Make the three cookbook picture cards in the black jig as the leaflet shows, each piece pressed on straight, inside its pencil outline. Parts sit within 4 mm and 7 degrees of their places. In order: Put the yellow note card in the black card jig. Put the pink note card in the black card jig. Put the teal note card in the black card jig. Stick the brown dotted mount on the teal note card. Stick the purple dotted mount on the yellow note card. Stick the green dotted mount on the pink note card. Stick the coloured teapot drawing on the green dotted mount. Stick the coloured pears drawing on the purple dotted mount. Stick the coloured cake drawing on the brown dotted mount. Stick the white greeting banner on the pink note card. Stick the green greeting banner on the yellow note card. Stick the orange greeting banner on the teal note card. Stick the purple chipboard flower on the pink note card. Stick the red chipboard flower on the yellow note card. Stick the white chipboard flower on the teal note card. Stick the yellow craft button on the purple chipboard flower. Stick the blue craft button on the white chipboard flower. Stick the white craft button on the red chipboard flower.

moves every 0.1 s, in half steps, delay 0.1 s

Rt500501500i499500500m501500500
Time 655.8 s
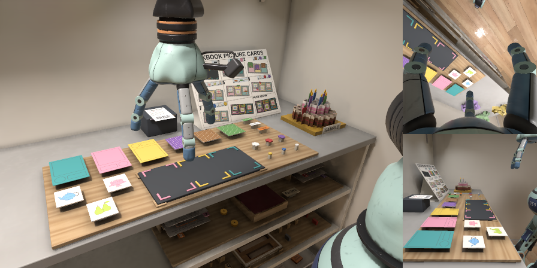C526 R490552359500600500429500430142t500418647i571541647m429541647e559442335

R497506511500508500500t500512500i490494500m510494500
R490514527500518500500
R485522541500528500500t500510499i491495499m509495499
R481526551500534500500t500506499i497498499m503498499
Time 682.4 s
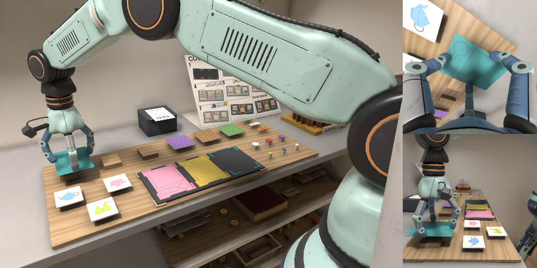C526 R419596411500600500450499587084t500452646i545524647m454525646e489495370

R603496514
R602498512
R605498513
R601498515
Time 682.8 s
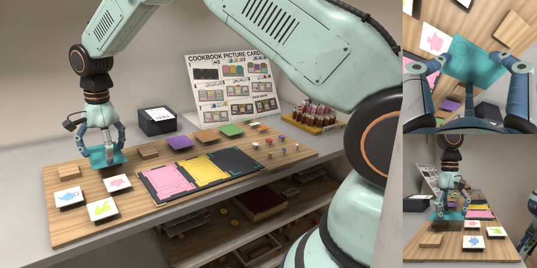C526 R439595414499600500450499587084t500452646i545524647m454525646e498484372

R601500515
R603500514
R603500514
R604500515
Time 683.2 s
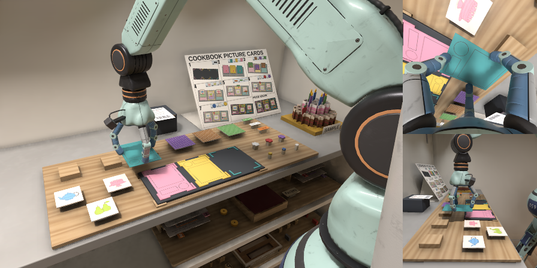C526 R464595417499600500450499587084t500452646i545524647m454525646e511472374

R603500514
R603500514499500498500
R605500513
R603500514
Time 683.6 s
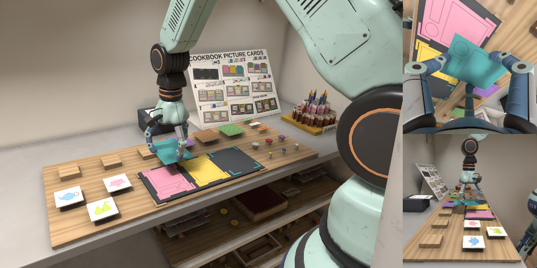C526 R483595421499600500450500587084t500452646i545523647m454525646e519467375

R603498514
R603500514
R603500514
R606504514
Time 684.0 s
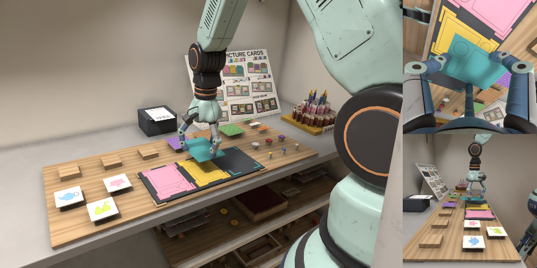C526 R506595424499600500450500587084t500452646i545523647m454524646e529463377

R590510512
R569520511
R541526506
R518526503
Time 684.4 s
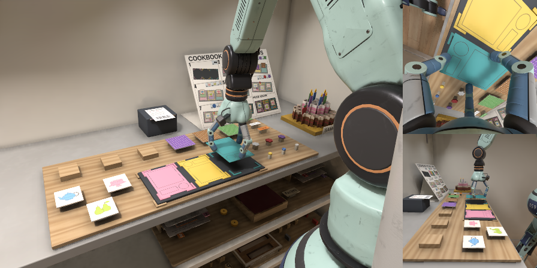C526 R525598427499600500450500587084t500452646i544523647m454524646e537463380

R504520500
R500512500
hold
hold
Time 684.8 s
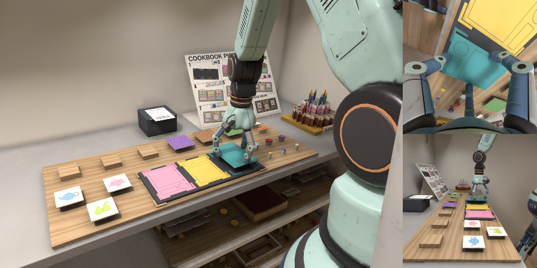C526 R528602427500600500450500587084t500452646i544523647m454524646e537465383

hold
R500510500
R502520499
R502522499
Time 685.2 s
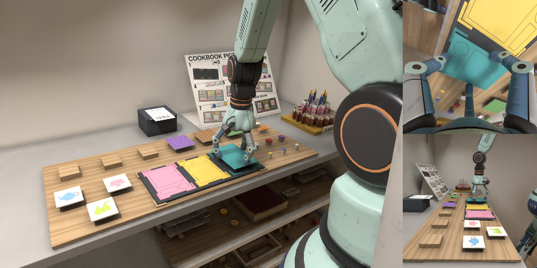C526 R528604427500600500450500587084t500452646i544523647m454524646e537466384

R500518500
R500512500
R500506500
R500504500
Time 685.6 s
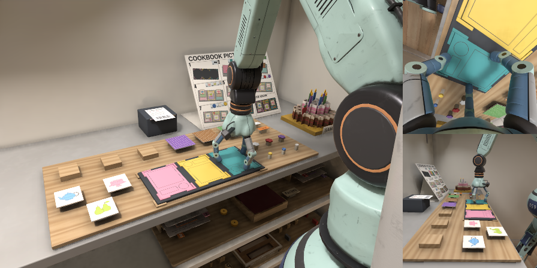C526 R528607427500600500450500587084t500452646i544523646m454524646e537468386

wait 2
R500502500t500505500i487495499m514495499
R500500500t500499500i495499500m506499500
Rt500491500i503504500m498504500
Rt500489500i507506500m495505500
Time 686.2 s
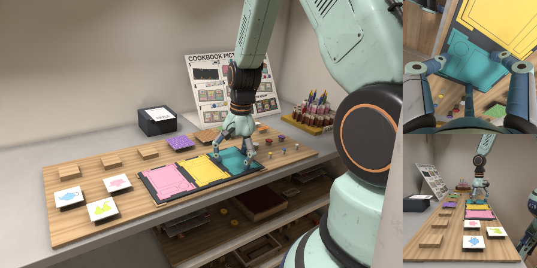C526 R528607427500600500450500587086t500450647i545524647m454525646e537468386

Ri508507500m494506500
Ri507506500m496503500
R500496500
R500480500
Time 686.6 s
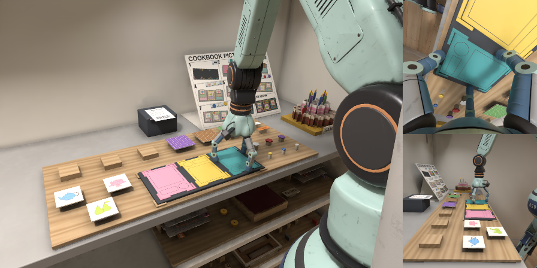C526 R528607427500600500450500587103t500441647i552531647m449530647e537468386

R498460504i499499500
R489442520i498498500
R477436544
R465456567
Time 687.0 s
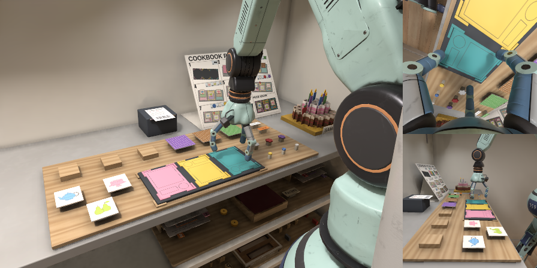C526 R525595432500600500450500587102t500441647i552530647m449530647e538463381

R457480585
R455494594
R453498593
R454502592
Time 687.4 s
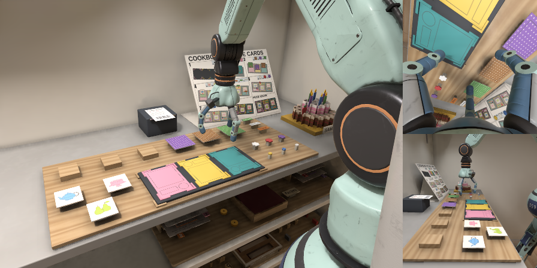C526 R517592449500600499450501587102t500441647i551530647m449530647e535469386

R455508589
R462518573
R474526550
R486526527
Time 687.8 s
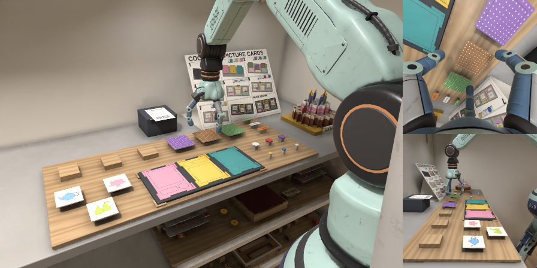C526 R507596467500600499450501587102t500441647i551530647m449530647e530485398

R496522509
R501516502
R502510499
hold
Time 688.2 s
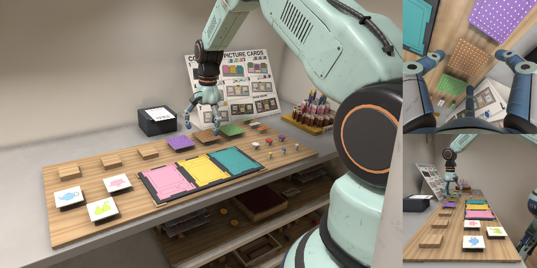C526 R507599468500600500450500587102t500441647i551530647m449530647e530488399

hold
hold
R502514499500502500500t500504500i496497500m504497500
R502526499
R502528499i496498500m504497500
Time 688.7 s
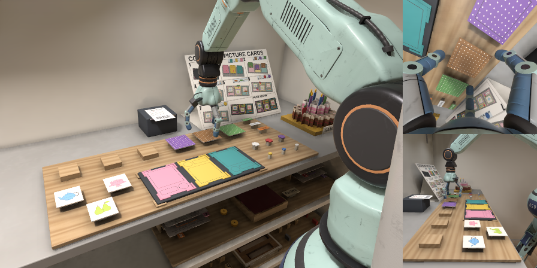C526 R507601468500600500451500587098t500443647i549528647m450528646e529490400

R500520500t500502500m502499500
R499512498t500499500i497499500m503499500
R500504500t500506500i490494500m511494500
Rt500501500i497498500m503498500
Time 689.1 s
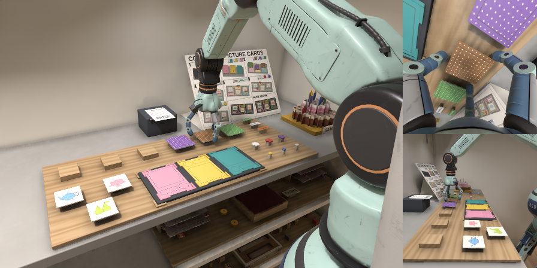C526 R507605468500600500451500587092t500445647i547527647m453527646e529491401

Ri502501500m498501500
Rt500504500i500501500m500501500
hold
Rt500505500i499500500m501500500
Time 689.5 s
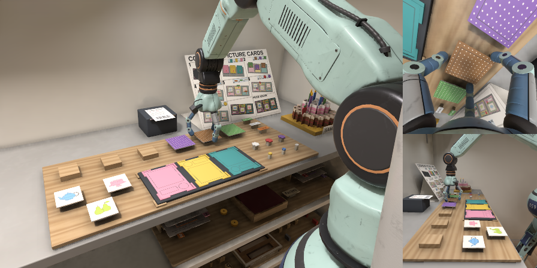C526 R507605468500600500451500587087t500448647i544526647m456525647e529491401

Rt500505500i501500500
Rt500505500i501500500
Rt500501500i499499500m501499500
Rt500504499i493496499m506496499
Rt500505499i491495499m508495499
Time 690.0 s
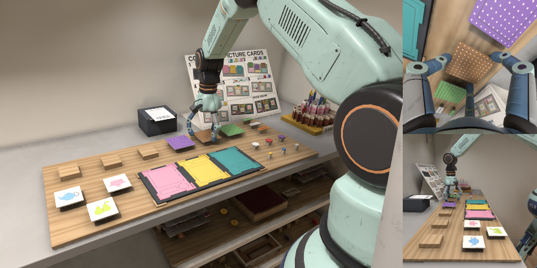C526 R507605468500600500451500587080t500454647i543525647m457524646e529491401

Rt500507499m508496499
Rt500507499i492496499m508496499
Rt500506499i491496499m509495499
Rt500505500i490495499m510495499
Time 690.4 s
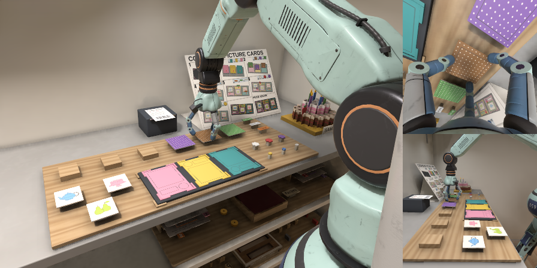C526 R507605468500600500451500587071t500460646i540522646m460522646e529491401

Rt500506500i489495499m512494499
Rt500507499i487494498m513494498
Ri487493498m514493498
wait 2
R499500498
R499494498
R501476497
R505462492
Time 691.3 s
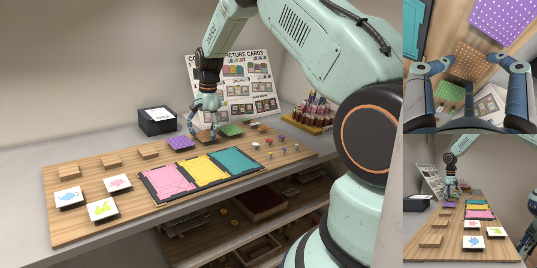C526 R507604468500600500451500587070t500461646i540520646m460521647e529490401

R519456466
R532464437
R540476418
R544490409
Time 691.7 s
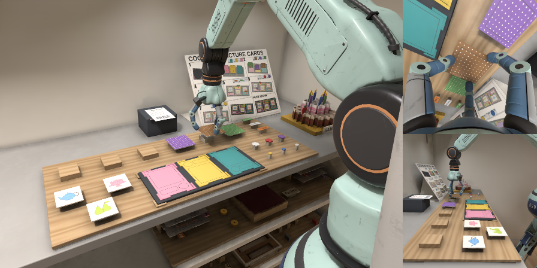C526 R512595458500600500451499587070t500461646i540520646m460521647e533476392

R544498409
R543504412
R535516429
R526524450
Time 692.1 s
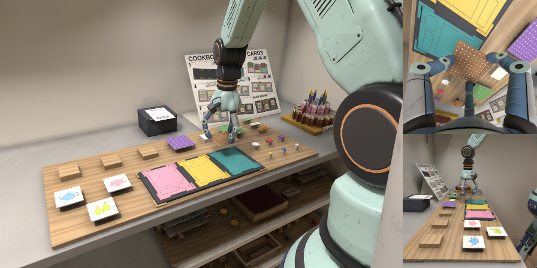C526 R521595441500600501451499587070t500461646i540520646m461521647e536467385

R513526474
R503522494
R500518500
R500510500
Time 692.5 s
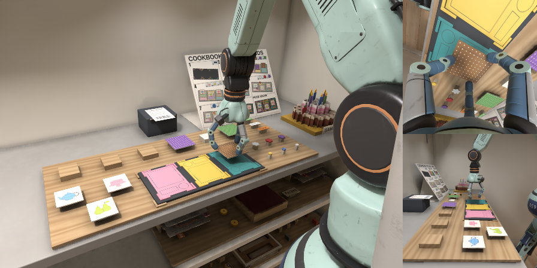C526 R524601434500600500451500587070t500461646i540520646m461521647e536468385

R500504500
hold
hold
hold
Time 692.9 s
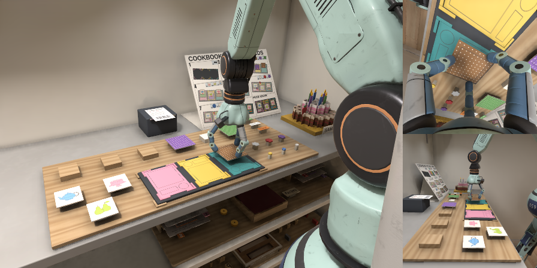C526 R524602434500600500451500587070t500461646i540520646m461521647e536468386

R500508500
R502518499
R502520499
R500520500
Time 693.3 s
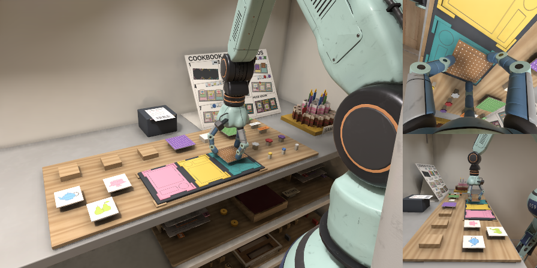C526 R524604434500600500451500587070t500461646i540520646m461521647e536469387

R500516500
R500512500
hold
hold
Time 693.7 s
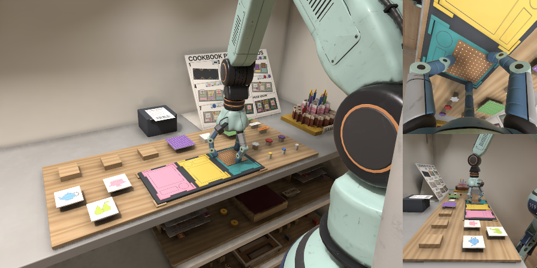C526 R524606434500600500451500587069t500461646i540520646m461520647e535471388

R500504500m513495498
R500500500t500502500i491498499m509498499
Rt500494500i499502500m501502500
Rt500488500i504506500m495505500
Rt500487500i505506500m494506500
R500500500i506506500m493506500
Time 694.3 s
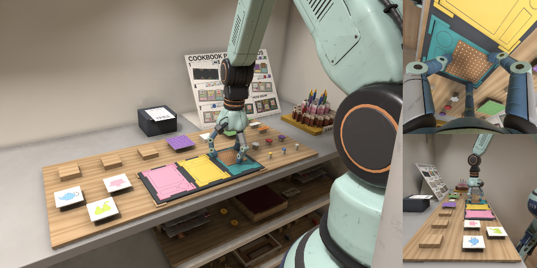C526 R524606434500600500451500587079t500453646i542523646m459523647e535471388

Rt500497500i503502500m497502500
R500496500i503502500
R500482500m499501500
R497462502
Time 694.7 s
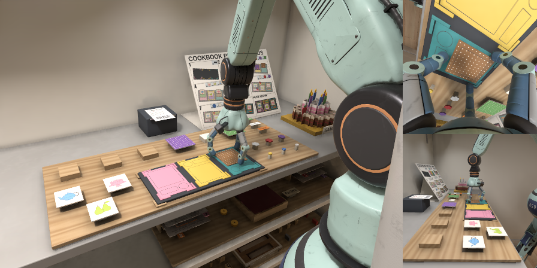C526 R524606434500600500451500587088t500448646i545526646m455526647e535471388

R478444513i500499500
R454438525
R432458535i499500500
R415478545
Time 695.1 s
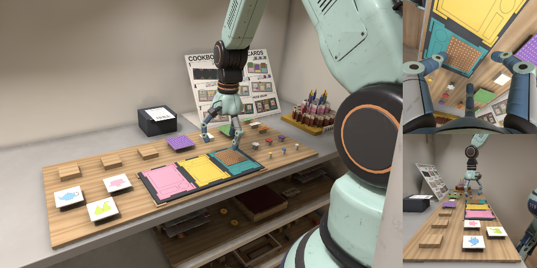C526 R518594438500600500451500587089t500448646i546526646m455526647e535466383

R410494548
R413500549
R412504547
R415506545
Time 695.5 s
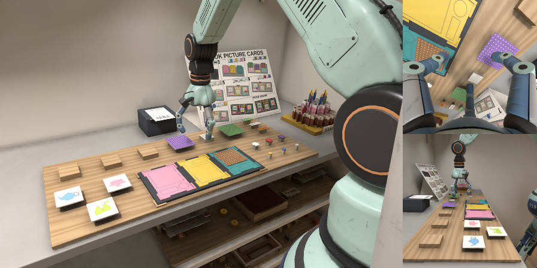C526 R495593449501600499451501587088t500448646i545526646m455526647e525476388

R431516536
R449526528
R472528516
R491524505
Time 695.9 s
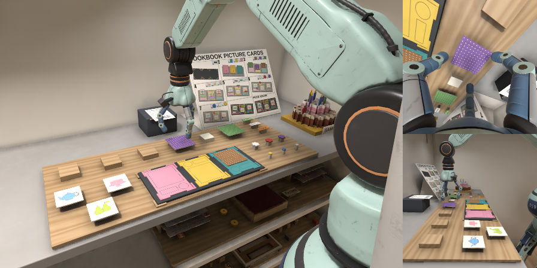C526 R484596455501600499451501587088t500448646i545526646m455526647e519484392

R500516500
R502510499
hold
R500500500500498500500
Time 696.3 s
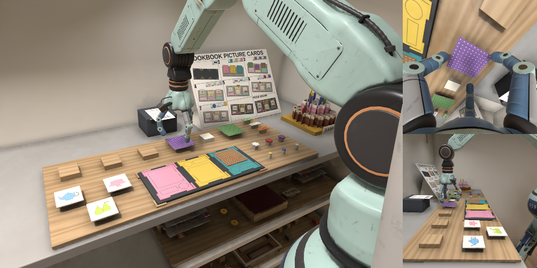C526 R484600455500600500451500587088t500448646i545526646m455526647e518487393

hold
hold
R501512497t500499500i501500500m499500500
R501524497
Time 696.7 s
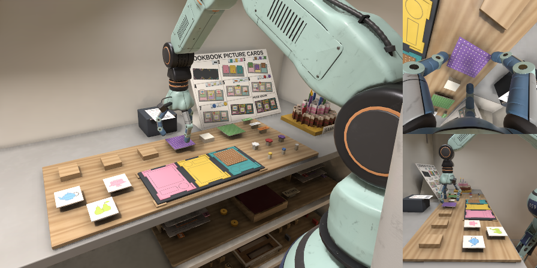C526 R484600455500600500450500587088t500448646i545526646m455526647e518487393

R502528499
R500522500
R500514500
hold
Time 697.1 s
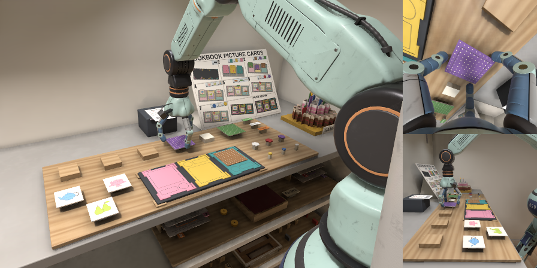C526 R484605455500600500450500587090t500447646i546526646m454526647e518489394

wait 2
Rt500505500i495497500m504498500
hold
Rt500505500m504498500
Rt500505500i500500501m501500500
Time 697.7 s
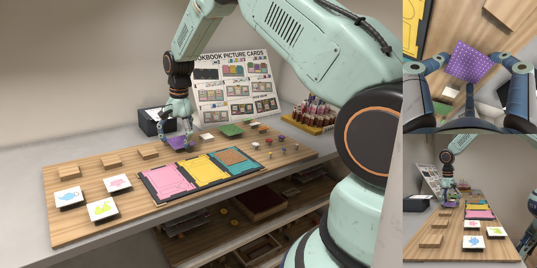C526 R484605455500600500450500587084t500450646i543525646m456525647e518490394

Rt500505500i500501500m500501500
Rt500500501i499499500m501500500
Rt500503500i492496499m507496499
Rt500505499i491495499m509494499
Rt500506499i491495499
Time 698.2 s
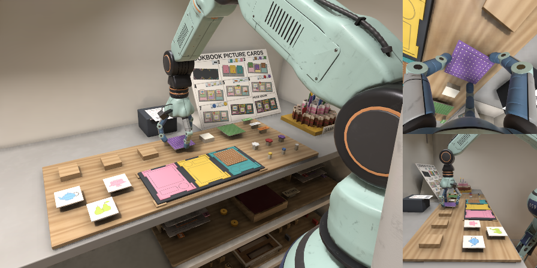C526 R484605455500600500450500587078t500454647i541524646m458524646e518490394

Rt500507499i492496499m508496499
Rt500506499i491495499m509496499
Ri490495499m510495499
Rt500505499i488494498m511495498
Rt500506499i487494498m513494498
Rt500507499i486493498
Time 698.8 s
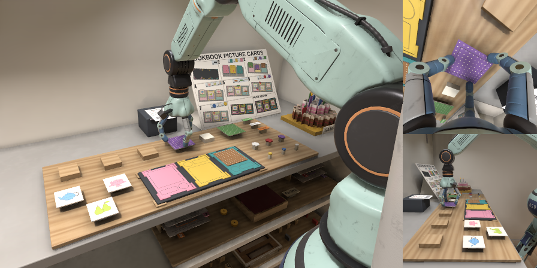C526 R484605455500600500450500587071t500460646i540522646m460522646e518489394

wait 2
R500500500
R502494499
R501478497
R502462492
R514458469
R528462442
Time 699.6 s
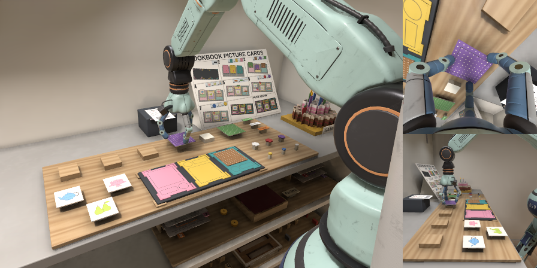C526 R484600454500600500450500587071t500460646i540521647m460522646e518486393

R538474422
R541488416
R542498410
R542500410
